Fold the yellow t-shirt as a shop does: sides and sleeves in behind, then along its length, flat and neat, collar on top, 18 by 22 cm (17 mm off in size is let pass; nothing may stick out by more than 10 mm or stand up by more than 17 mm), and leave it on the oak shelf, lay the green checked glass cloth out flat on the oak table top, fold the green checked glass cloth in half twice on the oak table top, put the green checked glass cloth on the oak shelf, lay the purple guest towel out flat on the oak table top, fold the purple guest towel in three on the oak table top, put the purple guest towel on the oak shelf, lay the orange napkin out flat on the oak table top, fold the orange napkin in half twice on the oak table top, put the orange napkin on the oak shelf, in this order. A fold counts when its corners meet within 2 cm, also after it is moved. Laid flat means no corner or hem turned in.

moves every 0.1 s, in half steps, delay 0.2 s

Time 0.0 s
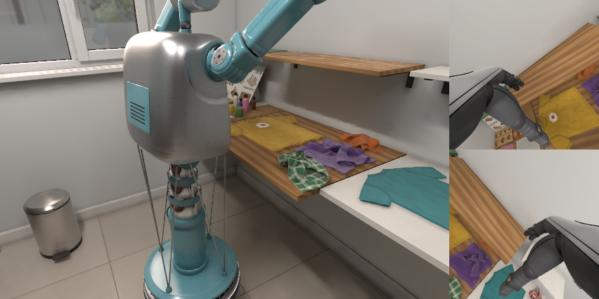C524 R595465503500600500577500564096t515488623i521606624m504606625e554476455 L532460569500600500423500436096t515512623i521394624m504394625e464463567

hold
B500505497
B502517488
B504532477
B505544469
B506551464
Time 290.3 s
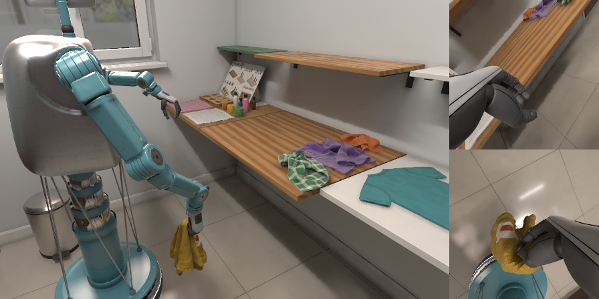C524 R453697489442566548542575449000t524552618i523559624m505537598e436595440 L425611605504600496402503482023t515472624i521433626m504434625e328558619

hold
hold
hold
hold
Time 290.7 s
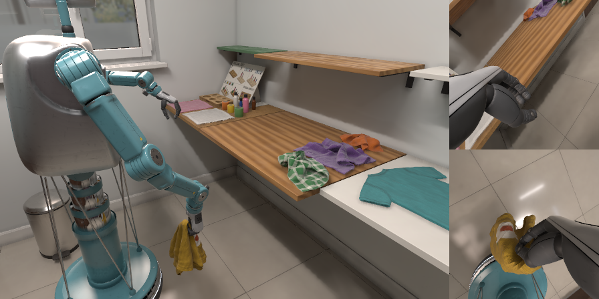C524 R453696489442566548542575449000t524552618i523559624m505537598e436595440 L425611605504600496402503482023t515472624i521433626m504434625e328558619

hold
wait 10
R501494503 L499500502
R502486505 L496498503
R504472511501502498500 L494494504
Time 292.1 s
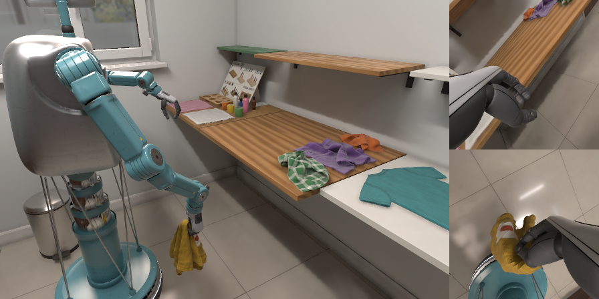C524 R453696489442566548542575449000t524552618i523559624m505537598e436595440 L425611605504600496402503482023t515472624i521433626m504434625e328558619

R505458518503502495500 L491490505
R506446520504502495500 L488490506
R506438525504502495500 L486488507
R508436526504502495500 L485488508
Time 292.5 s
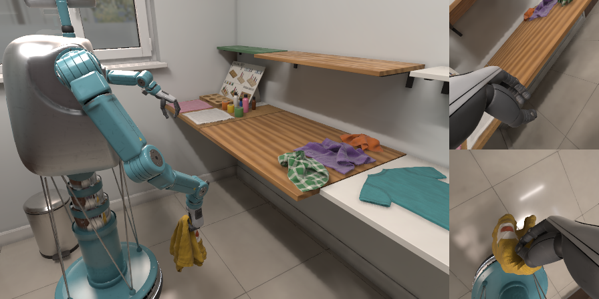C524 R454691491444566549543574449000t524552618i523559624m505537598e437593435 L424609606504600496402503482023t515472624i521433626m504434625e327557619

R508436526504502495500 L487488509
R508438526504502495500 L487488509
R506438525504502495500 L488488507
R506436525504502495500 L486488507
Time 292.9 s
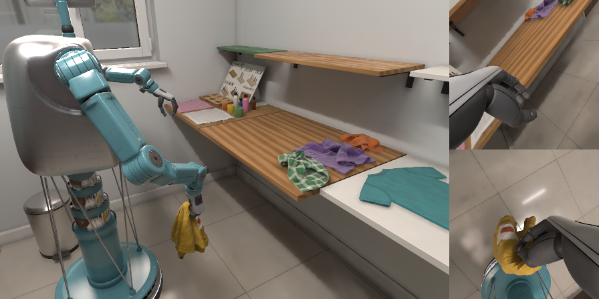C524 R456677497447567552546574451000t524552618i523559624m505537597e438591428 L421607608504600496402503482023t515472624i521433626m504434625e324553620

R508436526504502495500 L485488508
R507438528504502495500e516486494 L487488509
R508438526504502495500 L487488509
R508436526504502495500 L487488509
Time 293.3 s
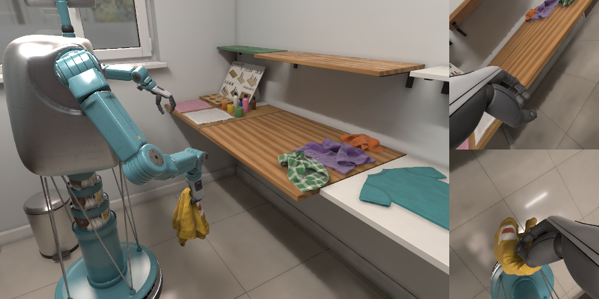C524 R457664502451568555548574452000t524552618i523559624m505537597e440589425 L418604609504600496402503482023t515472624i521433626m504434625e321550621

R506438525504502497500 L486488507
R505438527504502497500 L486488507
R505438527504502495500 L486488507
R502438528504500495500 L484488506
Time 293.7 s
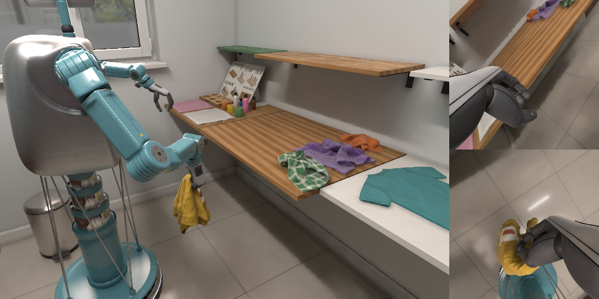C524 R459650508454568557549573453000t524552618i523559624m505537597e443586425 L415602611504600496402503482023t515472624i521433626m504434625e318545621

R500436527 L484488506
R500436529504498497500 L485488504
R500438529504498495500e521488517 L486488502
R498438528 L484486501
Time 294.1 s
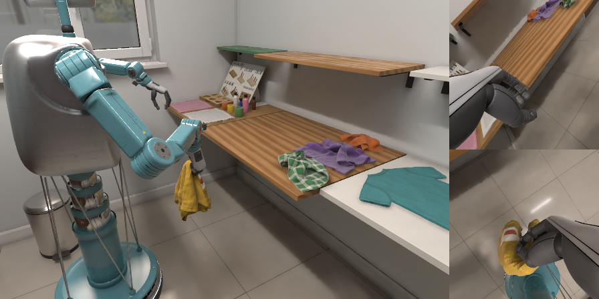C524 R460637514456568559551573455000t524552618i523559624m505537597e446585427 L412599612504600496402503482023t515472624i521433626m504434625e315541621

R498438528504500497500 L483486503
R498438528504500495500 L485488504
R498438528 L486488502
R498438528504498497500 L484488501
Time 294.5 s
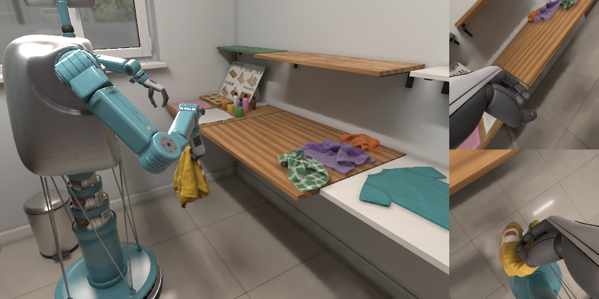C524 R459624520458567561554573457000t524552618i523559624m505537597e450582431 L408596613504600496402503482023t515472624i521433626m504434625e312536620

R498438528504498497500 L483488503
R498438528504498497500 L483488503
R498438528504498497500 L486488502
R498438528504498495500 L486488502
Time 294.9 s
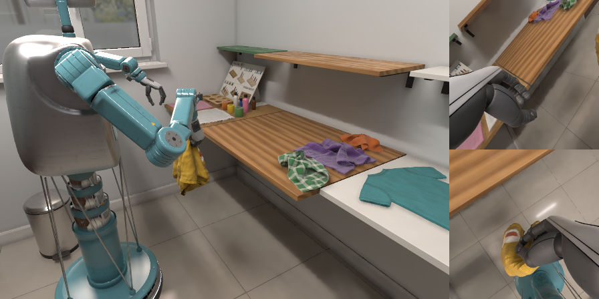C524 R459610526459567562556572459000t524552618i523559624m505537597e454580437 L405594613504600496402503482023t515472624i521433626m504434625e309530619

R498438528e522474537 L484488501
R498438528504500497500e533460533 L483486503
R497438530504500497500e534454532 L483488503
R498438528504498495500e533450529 L485488504
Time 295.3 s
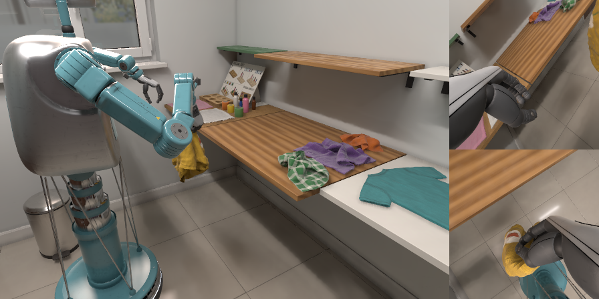C524 R459597532461566564558571462000t524552618i523559624m505537597e458577445 L402591614504600496402503482023t515472624i521433626m504434625e306525618

R498438528e527452531 L485488504
R497440530504498497500e523454535 L486490502
R493440532504498495500e524448534 L486492502
R493440532504498495500e519450535 L488494503
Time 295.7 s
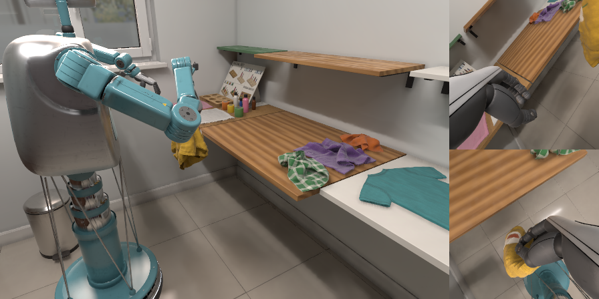C524 R458583538462566565561571464000t524552618i523559624m505537597e465566452 L398588615504600496402503482023t515472624i521433626m504434625e304519616

R493440534504498495500e516448536 L487494505
R490442535504498495500e514446536 L487496505
R491442533504498495500e509450537 L485496504
R491442533504496495500e504452537 L488494503
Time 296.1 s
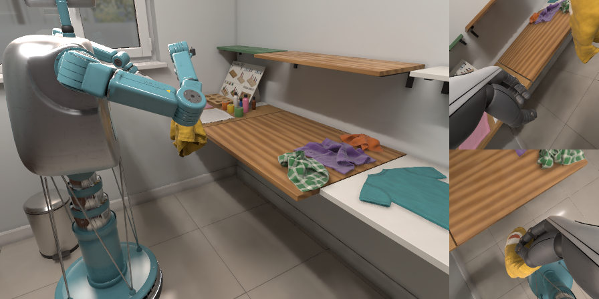C524 R457571545463565566564570467000t524552618i523559624m505537597e469556459 L395587615504600496402503482023t515472624i521433626m504434625e302515614

R493442534504496495500e505442531 L488494503
R492446531503498495500e504444529 L488496503
R492454525503498495500 L489496504
R496470518 L493498501
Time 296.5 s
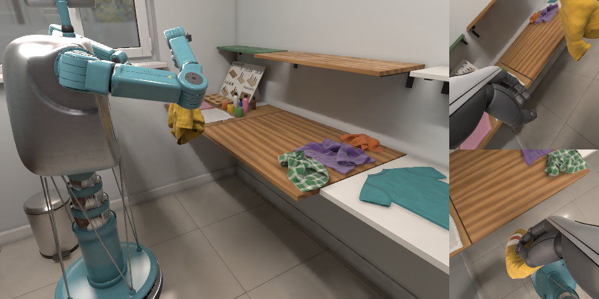C524 R455558553464565567567568470000t524552618i523559624m505536597e470544467 L393586616504600496402503482023t515472624i521433626m504434625e300511612

R499482511503500499500 L496498500
R500492504
L500500500
hold
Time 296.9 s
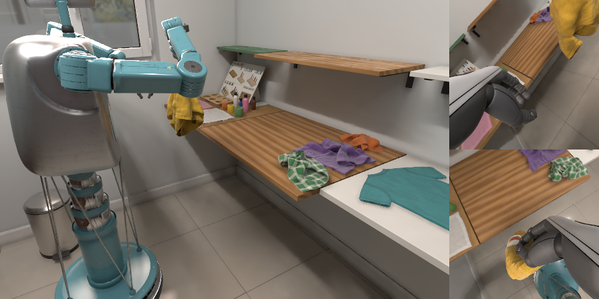C524 R454551557465565568569567471000t524552618i523559624m505536597e470538471 L391585616504600496402503482023t515472624i521433626m504434625e299508611

hold
hold
hold
hold
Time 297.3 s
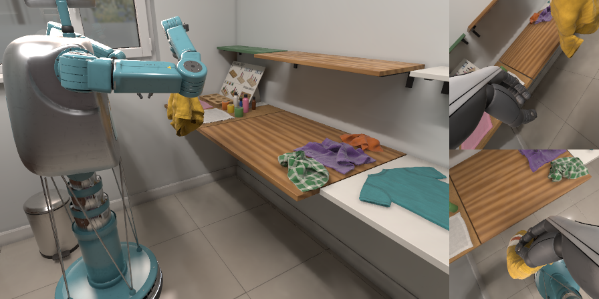C524 R454551557465564568569567472000t524552618i523559624m505536597e470538471 L391585616504600496402503482023t515472624i521433626m504434625e299508611

hold
E497501
E482509
E456522
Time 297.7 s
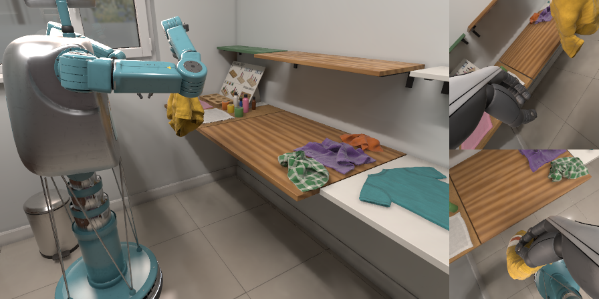C524 R454551557465564568569567472000t524552618i523559624m505536597e470538471 L391585616504600496402503482023t515472624i521433626m504434625e299508611

E425538
E396553
E371566
E354575
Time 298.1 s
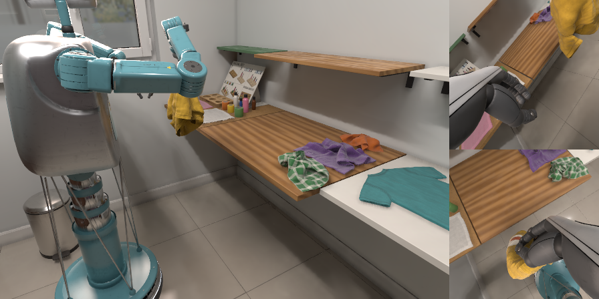C524 R454551557465564568569567472000t524552618i523559624m505536597e470538471 L391585616504600496402503482023t515472624i521433626m504434625e299508611

E345580
E345580
E353575
E371566
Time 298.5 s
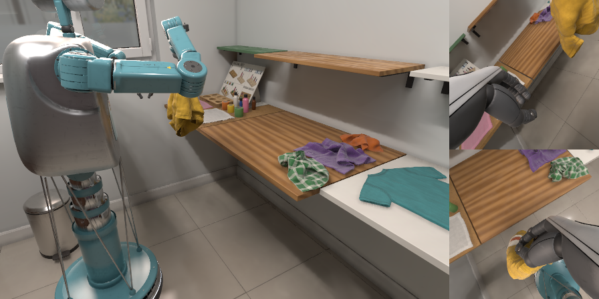C524 R454551557465564568569567472000t524552618i523559624m505536597e470538471 L391585616504600496402503482023t515472624i521433626m504434625e299508611

E396553
E427537
E459521
hold
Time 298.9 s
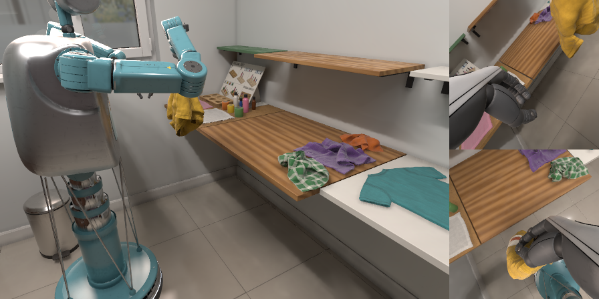C524 R454551557465564568569567472000t524552618i523559624m505536597e470538471 L391585616504600496402503482023t515472624i521433626m504434625e299508611

hold
hold
hold
hold
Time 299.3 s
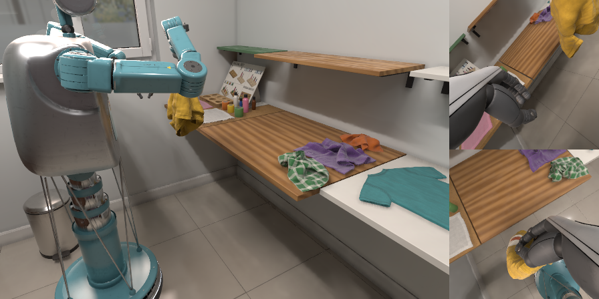C524 R454551557465564568569567472000t524552618i523559624m505536597e470538471 L391585616504600496402503482023t515472624i521433626m504434625e299508611

hold
B501500500
B507500500
B518500500
B529501500
R505502503 B539501500
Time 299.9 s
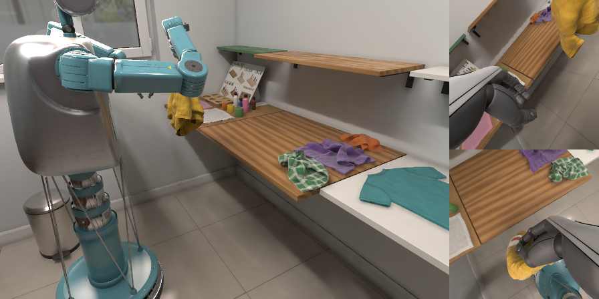C524 R455550558466564568569567472000t524552618i523559624m505536597e471538472 L392585617504600496402504482023t515472624i521433626m504434625e300508612

B548501500
B555501500
B559501500
B563501499
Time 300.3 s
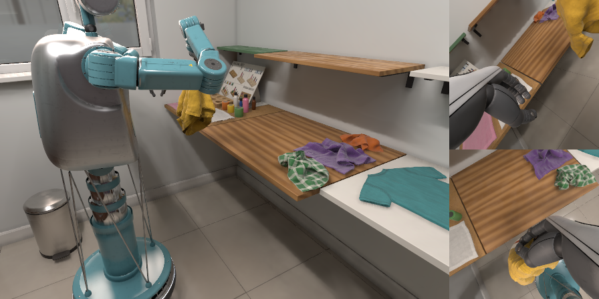C524 R471550567466564568569567472000t524552618i523559624m505536597e485538480 L408585627504600496402503482023t515472624i521433626m504434625e314508620

B565501499
B564501500
B562501500
B558501500
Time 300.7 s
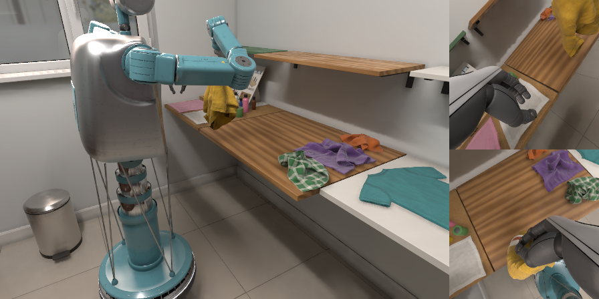C524 R496551582465564568569567472000t524552618i523559624m505536597e509538494 L433585641504600496402503482023t515472624i521433626m504434625e338508634

B552501500
B544501500
B535501500
B525500500
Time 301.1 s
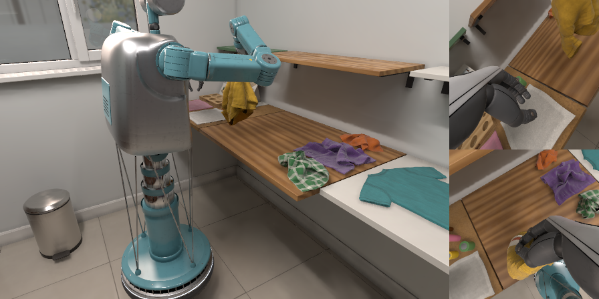C524 R518551595465564568569567472000t524552618i523559624m505536597e531538507 L455586654504600496402503482023t515472624i521433626m504434625e361508647

B515500500
hold
hold
B500500500
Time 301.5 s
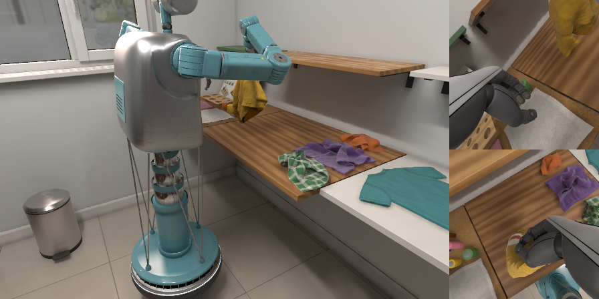C524 R526551599465564568569567472000t525552618i523559624m505536597e542538514 L463586659504600496402503482023t515472624i521433626m504434625e371508654

hold
hold
hold
hold
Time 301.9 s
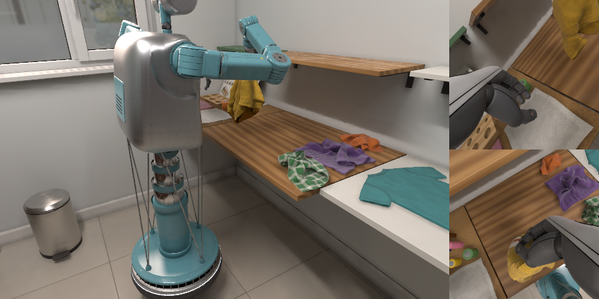C524 R526551599465564568569567472000t524552618i523559624m505536597e542538514 L463585659504600496402503482023t515472624i521433626m504434625e371508654

hold
hold
hold
hold
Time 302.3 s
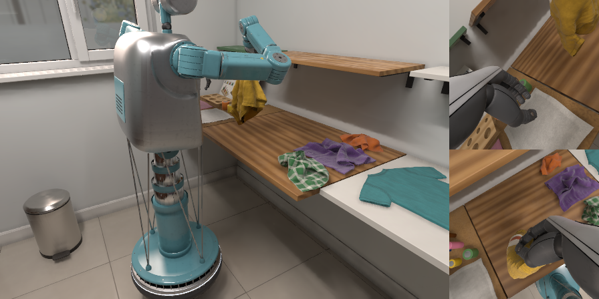C524 R526551599465564568569567472000t524552618i523559624m505536597e542538514 L463585659504600496402503482023t515472624i521433626m504434625e372508654

hold
hold
hold
hold
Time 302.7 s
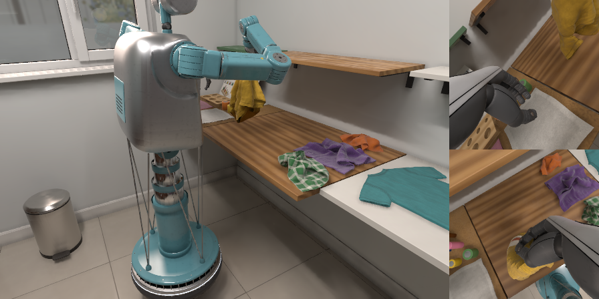C524 R526551599465564568569567472000t524552618i523559624m505536597e542538514 L463585659504600496402503482023t515472624i521433626m504434625e372508654

hold
hold
hold
hold
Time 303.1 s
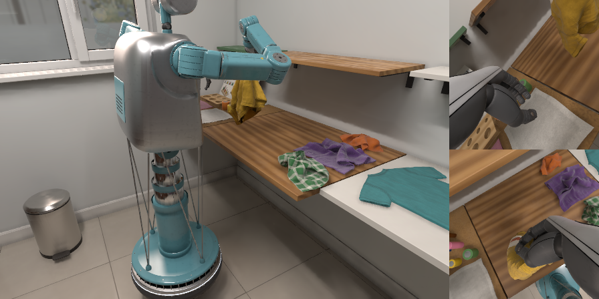C524 R526551599465564568569567472000t524552618i523559624m505536597e542538514 L463585659504600496402503482023t515472624i521433626m504434625e372508654

R499500506
R499504513
R499508530e495488518
R498512545499498502500e492476526
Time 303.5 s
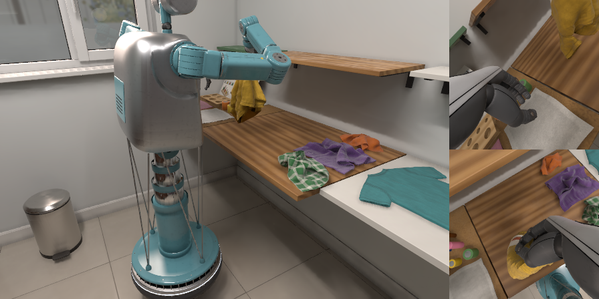C524 R526551600465564568569567472000t524552618i523559624m505536597e542538514 L463585659504600496402503482023t515472624i521433626m504434625e372508654

R498514556e486480536
R497516563498498499500
R497516567
R498516565500500500500
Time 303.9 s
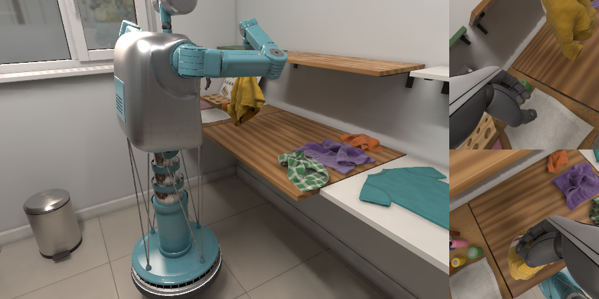C524 R525554610464565567568567472000t525552618i523559624m505536597e540535520 L463585659504600496402503482023t515472624i521433626m504434625e372508654

R499518559499500502500
R500522548
R501530526499502502500
R506538501499504502500
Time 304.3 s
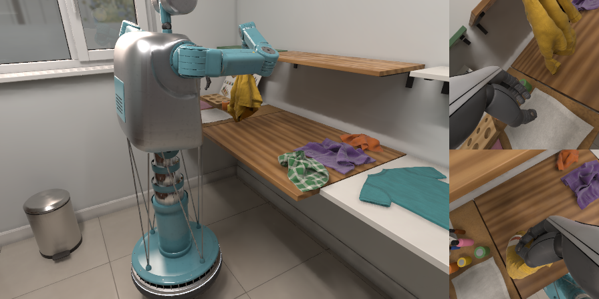C524 R525557624463566566569567472000t524552618i523559624m505536597e534534531 L463585659504600496402503482023t515472624i521433626m504434625e372508654

R512546479499506502500
R515550465498506503500
R514554460498506503500
R514554460498508503500
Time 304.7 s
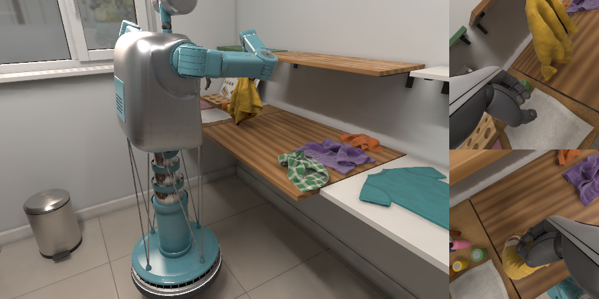C524 R526566623464566566567568469000t524552618i523559624m505536597e533538531 L463585659504600496402503482023t515472624i521433626m504434625e372508654

R515554458498508503500
R515552458498506503500
R514552460498506503500
R514554460497506505500
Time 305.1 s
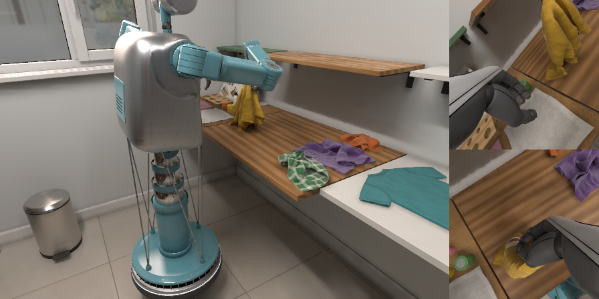C524 R530578614466566568563569465000t524552618i523559624m505536597e537547522 L463585659504600496402503482023t515472624i521433626m504434625e372508654

R514552460497506505500
R515550458498506503500
R515548453498506503500
R516544452496506502500
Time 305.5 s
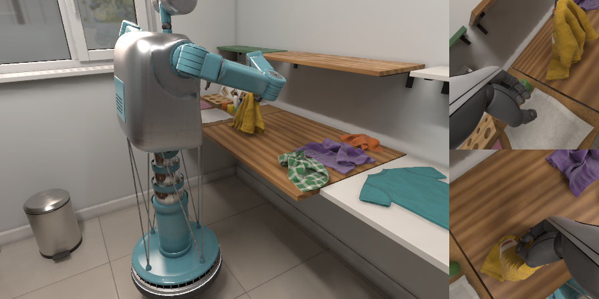C524 R533589605467566568559570461000t524552618i523559624m505536597e538554513 L463585659504600496402503482023t515472624i521433626m504434625e372508654

R517540450496506502500
R516538447496506502500
R517536445e505512443
R518534444499504502500e505508443
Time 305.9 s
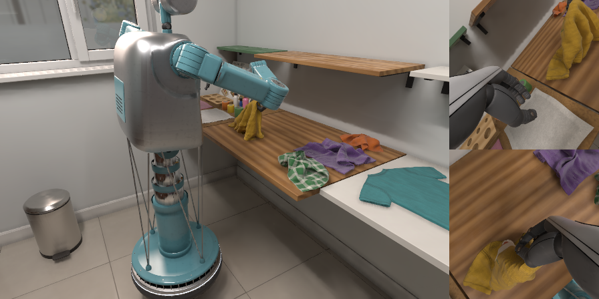C524 R536598595469566568556571457000t524552618i523559624m505536597e539559503 L463585659504600496402503482023t515472624i521433626m504434625e372508654

R518536444496504502500
R517536445496504502500
R517536445496504502500
R517536445496506502500
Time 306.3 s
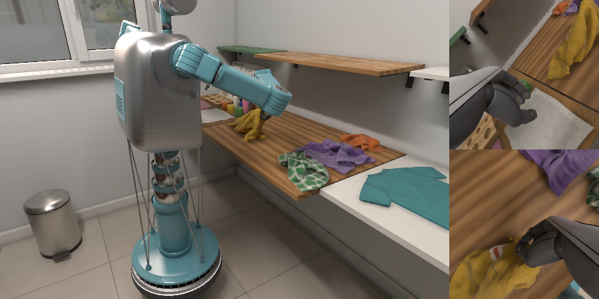C524 R540606583470567568554571454000t524552618i523559624m505536597e539562491 L463585659504600496402503482023t515472624i521433626m504434625e372508654

R515532449
R513528457499504502500
R510520471
R504512484
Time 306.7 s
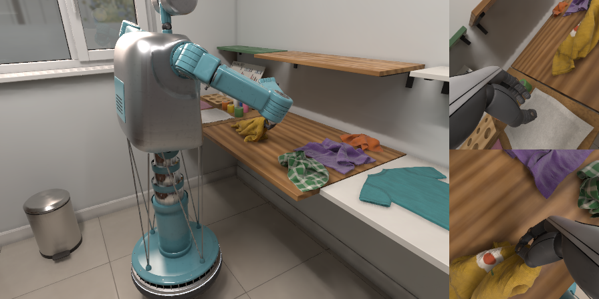C524 R543613572471568568551571451000t524552618i523559624m505536597e538564481 L463585659504600496402503482023t515472624i521433626m504434625e372508654

R502504492
hold
R500500500
hold
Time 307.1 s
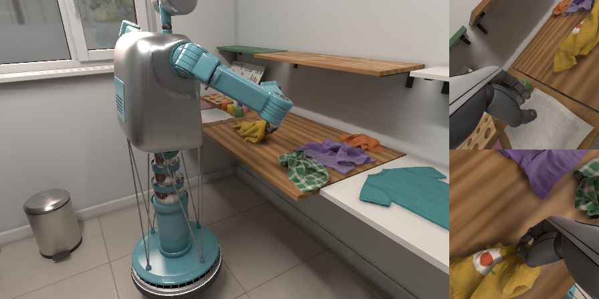C524 R544616568472568568550571450000t524552618i523559624m505536597e537565476 L463585659504600496402503482023t515472624i521433626m504434625e372508654

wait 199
L506502497500502500500t500502501i500499500m500498501
L516504493500506500500t500506501i500495500m500494501
L530510487500512500500t500506500m500495500
L544518479502518501500
L557522472502524501500
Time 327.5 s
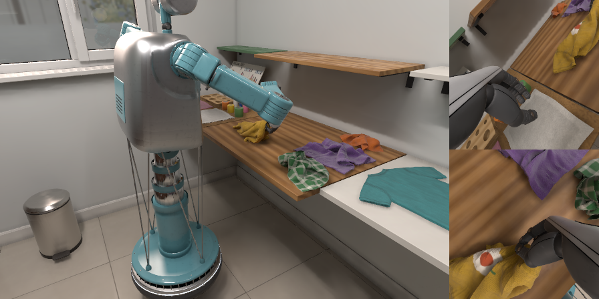C524 R544616568472568568550571450000t524552618i523559624m505536597e537565476 L465586658504600496401503484027t515474625i521432626m504432626e372510655

L565522470502526501500
L569524468502526501500
L569524468503528499500
L569524468503528499500
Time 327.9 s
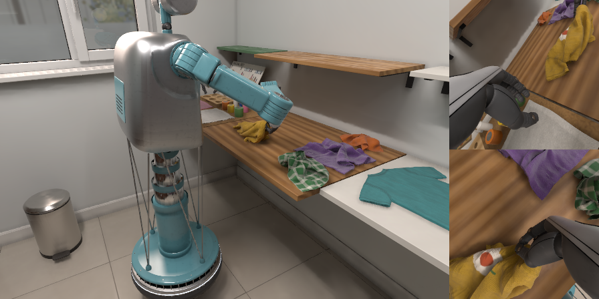C524 R544616568472568568550571450000t524552618i523559624m505536597e537565476 L476590653502600496400502501034t515478624i521429626m504429625e380528662

L569524468503526499500
L569524468502526501500
L569524468502528501500
L567524467503528499500
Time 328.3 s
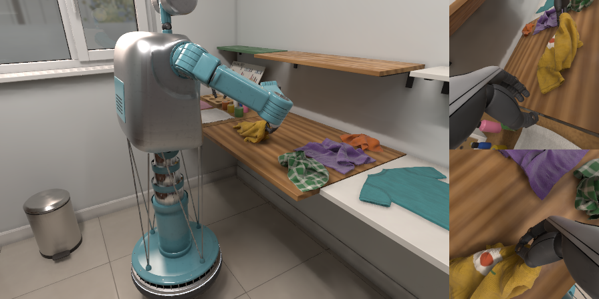C524 R544616568472568568550571450000t524552618i523559624m505536597e537565476 L491595646502600497402502521034t515478624i521429626m504429625e396550664

L567524467503528499500
L569524468503528499500
L569524468502526501500
L566526468502526501500
